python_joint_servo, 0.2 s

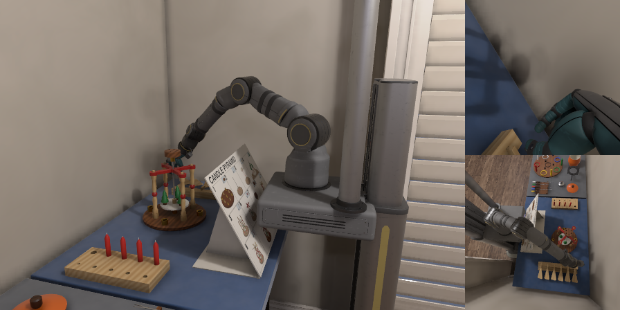R joints 22 57 -4 74 40 14 -66, 616 -233 100, 1 -22 -98, 100 5 -1, 5, tips 13 27 103, 14 52 104, 5 36 62. Torso joints 588. Base. Camera -5 1032 537, 27 -93 -25, -96 -28 0
arm.servo_j([0.391, 0.996, -0.067, 1.283, 0.699, 0.251, -1.161])
arm.gripper.move(0.005)
arm.move_thumb(0.013, 0.027, 0.103)
arm.move_index(0.014, 0.052, 0.104)
arm.move_middle(0.005, 0.036, 0.062)
torso.move(0.588)
base.move(0.000, 0.000, 0.000)

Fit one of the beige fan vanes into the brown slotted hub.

arm.servo_j([0.392, 1.066, -0.076, 1.237, 0.709, 0.201, -1.140])
arm.gripper.move(0.002)
arm.move_thumb(0.014, 0.028, 0.103)
arm.move_index(0.014, 0.051, 0.104)
